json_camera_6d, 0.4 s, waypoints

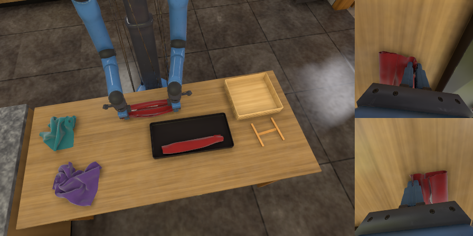R -310 -6 1244, 2 43 90, -19 -89 42, 3. L -10 -57 1262, 2 43 90, 19 89 -42, 11. Base. Camera 1121, -2 -44 -90
{"right": {"position": [-0.310, -0.006, 1.244], "rotation": [-0.982, 0.178, -0.067, -0.190, -0.886, 0.424], "gripper": 0.003}, "left": {"position": [-0.010, -0.057, 1.262], "rotation": [0.982, -0.177, 0.059, 0.185, 0.886, -0.424], "gripper": 0.011}, "base": [0.000, 0.000, 0.000]}

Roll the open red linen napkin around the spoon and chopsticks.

{"right": {"position": [-0.311, -0.010, 1.249], "rotation": [-0.982, 0.178, -0.066, -0.189, -0.887, 0.420], "gripper": 0.005}, "left": {"position": [-0.011, -0.060, 1.266], "rotation": [0.982, -0.176, 0.061, 0.185, 0.888, -0.421], "gripper": 0.009}, "base": [0.000, 0.000, 0.000]}
